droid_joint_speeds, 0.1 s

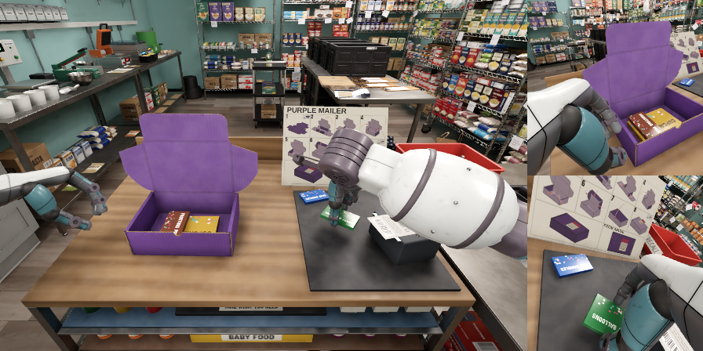R joints 94 43 -66 110 38 -104 89, 767 -206 71, 1 0 -100, 81 -59 1, 33, tips 21 20 153, 22 91 155, 9 55 82. L joints 86 86 -62 111 109 -36 10, 669 383 142, 5 -52 -85, -97 19 -17, 25, tips 21 -35 153, 29 -81 154, 6 -81 155. Torso joints 437. Base. Head 0 31. Camera 226 0 514, 85 0 -52, 0 -100 0

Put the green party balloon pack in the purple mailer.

[0.21, -0.15, 0.00, 0.08, 0.10, -0.26, 0.00, 0.85, 0.000, 0.000, 0.000, 0.000, 0.000, 0.000, 0.000, 0.000, 0.000, -0.01, 0.00, -0.01, 0.00, 0.00, 0.01, -0.01, 0.79, 0.000, 0.000, 0.000, 0.000, 0.000, 0.000, 0.000, 0.000, 0.000, 0.007, 0.000, 0.000, 0.00, 0.00, 0.00]
